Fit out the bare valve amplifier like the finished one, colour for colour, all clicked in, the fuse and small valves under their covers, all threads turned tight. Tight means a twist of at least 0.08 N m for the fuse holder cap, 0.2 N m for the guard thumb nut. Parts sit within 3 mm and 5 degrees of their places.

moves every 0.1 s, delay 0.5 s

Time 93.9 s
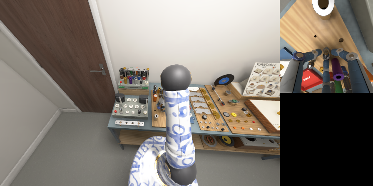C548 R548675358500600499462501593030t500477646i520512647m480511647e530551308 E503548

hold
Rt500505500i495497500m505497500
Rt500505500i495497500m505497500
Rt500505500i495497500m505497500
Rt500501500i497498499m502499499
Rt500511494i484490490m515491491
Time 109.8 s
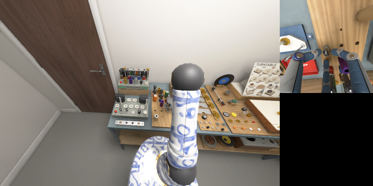C548 R562671357500600500424500566031t500477647i520512647m480511646e538549308 E503548

Rt500503500i498498500m502499500
Rt500505500i496497500m504498500
Rt500505500
Rt500505500i496498500m504498500
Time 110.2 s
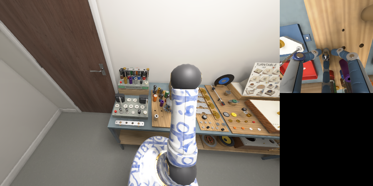C548 R562675357500600500424500565031t500477647i520512647m480511646e538551309 E503548

Rt500505500i496498500m504498500
Rt500505500i496498500m504498500
Rt500503500i496497500m504498500
Rt500506497i492495496m507496496
Rt500517490i479488486m520488486
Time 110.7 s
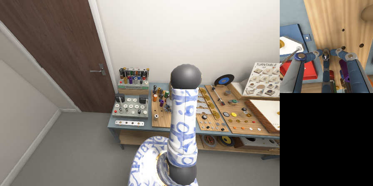C548 R562675357500600500424500566023t500481647i517510647m483510646e538551309 E503548

Rt500526483i468482474m531482475
Rt500528481i467481471m533481472
Rt500526483m532482474
hold
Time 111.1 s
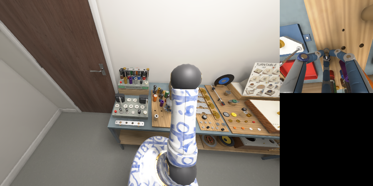C548 R562675357500600500424500566017t500484647i515509647m485509647e538551309 E503548

hold
R495490498
R489480495
R477473489500498500500
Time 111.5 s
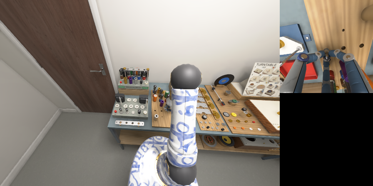C548 R562675357500600500424500566013t500487646i513508646m487508645e538551309 E503548

R467471484
R461470482500498501500
R459469481500497501500
R459470482499497500500
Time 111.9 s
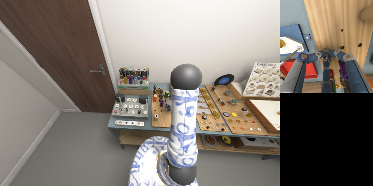C548 R560672357500600500424500566013t500487645i513508646m487508645e538550308 E503548

R458471483499497500500
R455474486499497500500
R453477490499497501500
R449483495499497501500
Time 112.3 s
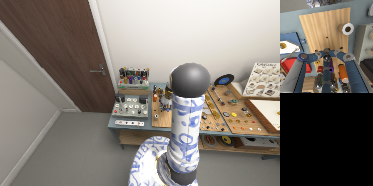C548 R547660350500600501423500563013t500487645i513508646m487508645e533542295 E503548

R447488499500497501500
R447494504500496500500
R447498507500496500500e477507509
R447504510500496501500
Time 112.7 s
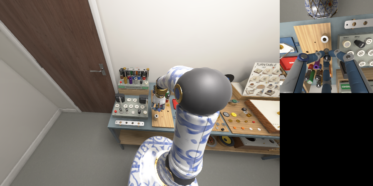C548 R526647343501600500419500559013t500487645i513508646m487508645e531535278 E503548

R449510509500496501500
R461521508
R473531506500499501500
R486531503
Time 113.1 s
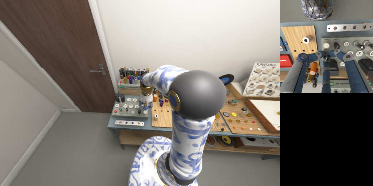C548 R507644343501600500417501556013t500487645i513508646m487508645e528535278 E503548

R496526501
R501515500
R501506500
R500502500
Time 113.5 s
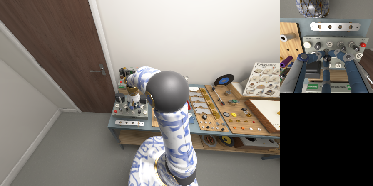C548 R487652346501600500415501552013t500487645i513508646m487508645e514542286 E503548

hold
hold
hold
R500503499
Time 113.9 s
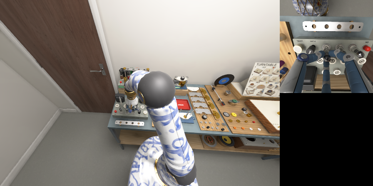C548 R485659346500600500415500552013t500487645i513508646m487508645e511544289 E503548

R500507498t500525484m533483474
R500508498
R501505499
R501502501
R500501502
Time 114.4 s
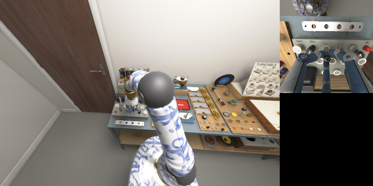C548 R485659346500600500415500552013t500487645i513508646m487508645e511544290 E503548

R500500502
R501500502
R501501501
R500502499
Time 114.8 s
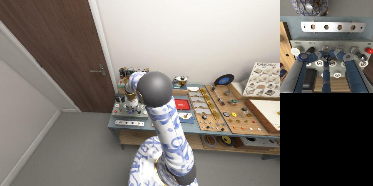C548 R485662345500600500415500552013t500487645i513508646m487508645e510545291 E503548

R500502499
Ri466481471m532483474
hold
hold
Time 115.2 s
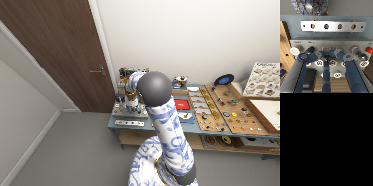C548 R485662346500600500415500552013t500487645i513508646m487508645e510546291 E503548

R500505500
R501510500
R501513500
R501516500t500526483i467481473m531481474
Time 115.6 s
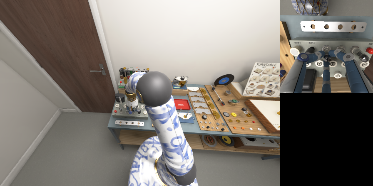C548 R485663346500600500415500552013t500487645i513508646m487508645e510546291 E503548

hold
R500515501
hold
hold
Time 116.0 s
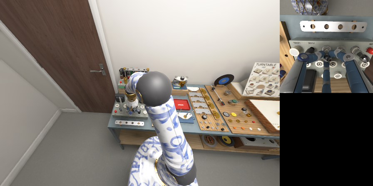C548 R485664346500600500415500552013t500487645i513507645m487508645e510546292 E503548

R500510500
R500505500
R500500501
R500497500
R500497500
hold
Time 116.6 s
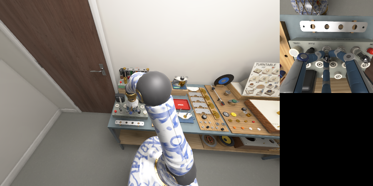C548 R485664347499600500415499552013t500487645i513507645m487507644e510546293 E503548

hold
Rt500514492i482490489m517490489
Rt500501500i499500500m501500500
Rt500499500i501500500m499500500
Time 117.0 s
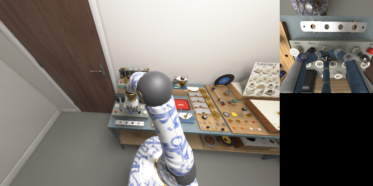C548 R486663346500600500415500552013t500486645i513507645m487507645e511546291 E503548

Rt500499500i501501500m499501500
Rt500499499i501501499m499501499
Rt500498499i501501499m499501499
Rm499501499
hold
Rt500498501i501501501m499501501
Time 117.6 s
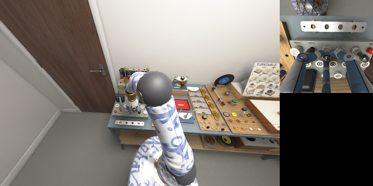C548 R486663346500600500415500552017t500484646i515508646m485508646e511546291 E503548

Rt500497501i501501501m498501502
Ri502501501
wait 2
R500489500t500499500m499500500
R500478500
R500472500
R501470501500499500500t500497500i503502500m497502500
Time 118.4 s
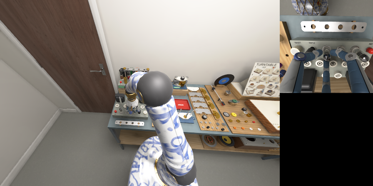C548 R486663346500600500415500552025t500479646i518510646m482510646e511545291 E503548

R506464503500498500500t500494500i505504500m495503500
R514460505500496500500i505503500m495503500
R527465511500492500500e515492489
R539475516500488499500
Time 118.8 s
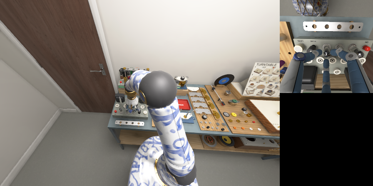C548 R486655346500600500415500552027t500478646i518510646m481510646e513543288 E503548

R545482518500486499500
R548485519501486499500
R549490519501486499500
R549496519501485499500
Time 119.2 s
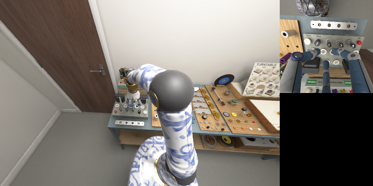C548 R492640349500600500411499546038t500473646i523513646m477513646e520539283 E503548

R548504520501485499500
R548511519501486499500
R546518518501486499500
R544522518501486499500
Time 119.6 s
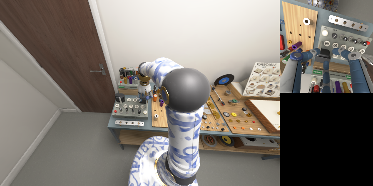C548 R509634356500600501404500529039t500472646i524513646m476513647e525538283 E503548

R541527516501486499500
R536531514501487499500
R527536511501491499500
R518538507
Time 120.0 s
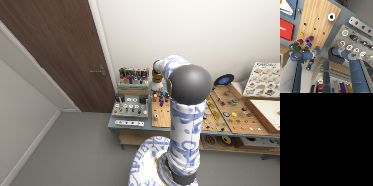C548 R529636364500600502400500508039t500472646i524513646m476513647e530539288 E503548

R508533503e500512518
R503525501e497509513
R500514500
R500506499
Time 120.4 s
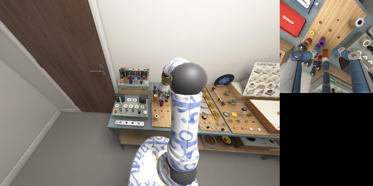C548 R545649371500600503401500489039t500472646i524513646m476513647e534544299 E503548

hold
R500500500
hold
hold
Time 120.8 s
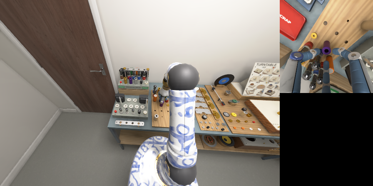C548 R548662373501600503401501488039t500472646i524513646m476513647e535550308 E503548

hold
R500507500
R500515500
R500518500
R501515500
R501508500
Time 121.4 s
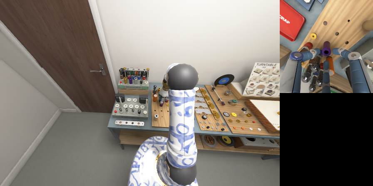C548 R548662373501600504401501488039t500472646i524513646m476513647e535550308 E503548

R500503500
hold
hold
Rt500502500i498499500m502499500
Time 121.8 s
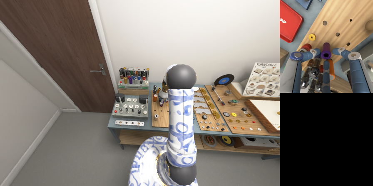C548 R548667373501600504401501488039t500472646i524513646m476513647e535552310 E503548

Rt500504500i496498500m504498500
Rt500504500m504498500
Rt500504500i496498500m504498500
Rt500504500i496498500m504498500
Rt500504500i496498500m504498500
Rt500499500i500499500m504498500
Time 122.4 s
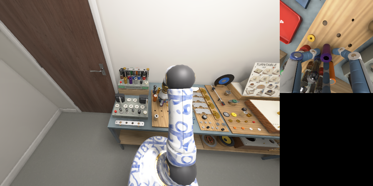C548 R548670373501600504401501488037t500473646i523513646m477513646e535553311 E503548

Rt500505498i493496497m507496497
Rt500516492i480488488m520489488
Rt500527485i468482477m530483477
Rt500529483i466480473m533481474
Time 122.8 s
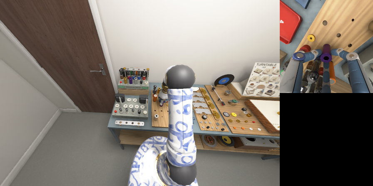C548 R548670373501600504401501488029t500477646i519511647m481511647e535553311 E503548

Rt500527484i467480474m532482475
Ri468480475m532482476
hold
hold
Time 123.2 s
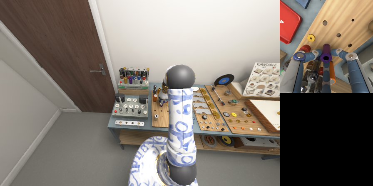C548 R548670373501600504401501488025t500479646i518510646m483509646e535553311 E503548

R494492493500501500500
R487483485500503500500
R479476475500506500500
R474473469500508500500
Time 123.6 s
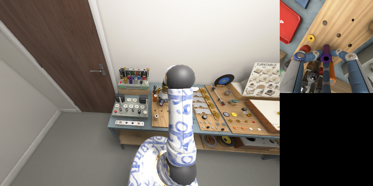C548 R548670373501600504401501488023t500480645i517510645m484509645e535553311 E503548

R471472466499508501500
R471472466499508501500
R470472467499509500500
R469473468499509500500
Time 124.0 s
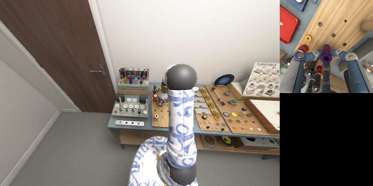C548 R545665369501600504400501491023t500480645i517510645m484509645e534550308 E503548

R465475470499509500500
R461477475499509500500
R455480482499510500500
R451484489499511501500
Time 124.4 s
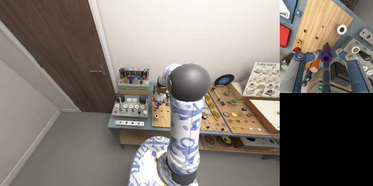C548 R533653354501600504400501503023t500480645i517510645m484509645e531540291 E503548

R449490497500511501500
R449494503500511500500
R448497508499510500500
R448500511500510501500e471511515
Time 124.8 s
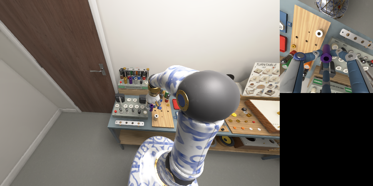C548 R516642342502600504402501518023t500480645i517510645m484509645e531534274 E503548

R450501512500509501500
R454501511500509501500
R466505509500507501500
R479508506501504501500
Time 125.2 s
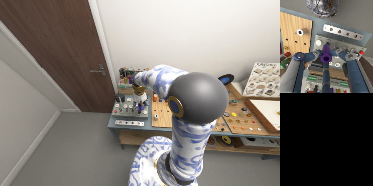C548 R497639341503600503405502532022t500481645i517510645m484509645e527535275 E503548

R490506503
R496503501
hold
R500500500
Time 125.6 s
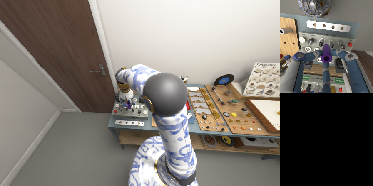C548 R477639345503600502410502544022t500481645i517510645m484509645e515540281 E503548

hold
hold
R501509499
R501519498
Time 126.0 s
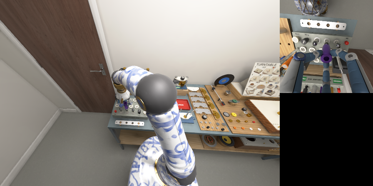C548 R473642346502600503411501546022t500481645i517510645m484509645e511542284 E503548

R500525498
R500526499
R500524500i468479475m532483476
R500519500
R500511500
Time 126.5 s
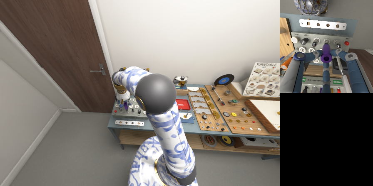C548 R473646346502600503411501546022t500481645i517510645m484509645e510543285 E503548

R501505500
hold
R500500500
hold
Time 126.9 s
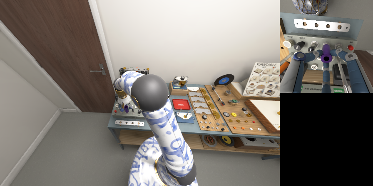C548 R473655346502600503411501546022t500481645i517509645m484509645e507545287 E503548

hold
R500500500
R501501500
R501502500
R500503500t500526485i467481474
R500504500
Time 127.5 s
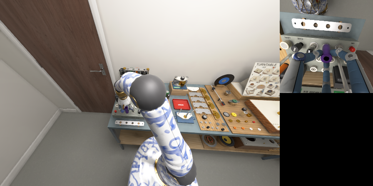C548 R473657346502600503411501546022t500481645i517509645m484509645e506546289 E503548

R500504500
hold
hold
hold
R500505500t500535476i458476459m540477461
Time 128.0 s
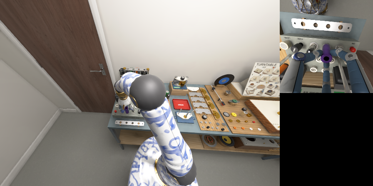C548 R473658346502600503411501546022t500481645i517509645m484509645e506547289 E503548

R501510500t500537474i457475455m542476457
R501512500t500537473m542476456
R500515500i457474456
R500515500
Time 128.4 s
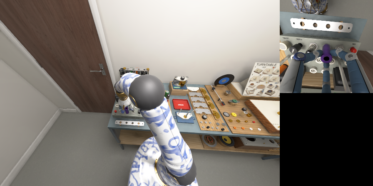C548 R473659346502600503411501546022t500481645i517510645m484509645e505547289 E503548

Ri457475457
hold
hold
R500509500
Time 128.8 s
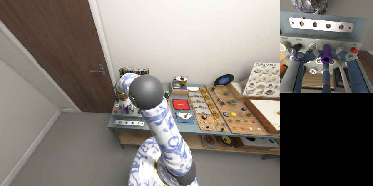C548 R473661347502600504411500546021t500481644i516510644m484509645e505548291 E503548

R500504500
R500501500
R500498499
R500497499
hold
